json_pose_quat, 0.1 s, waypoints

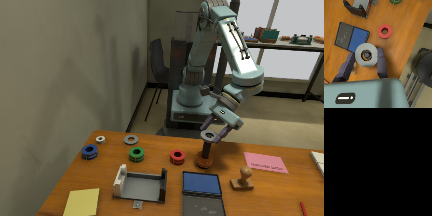R 633 3 129, 32 -57 -76, -87 -50 1, 53. Camera 1126 -105 465, -87 -5 -49, -9 100 5
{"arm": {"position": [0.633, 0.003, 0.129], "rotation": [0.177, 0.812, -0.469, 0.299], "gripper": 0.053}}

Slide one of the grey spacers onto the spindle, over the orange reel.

{"arm": {"position": [0.632, 0.003, 0.119], "rotation": [0.174, 0.812, -0.472, 0.295], "gripper": 0.043}}
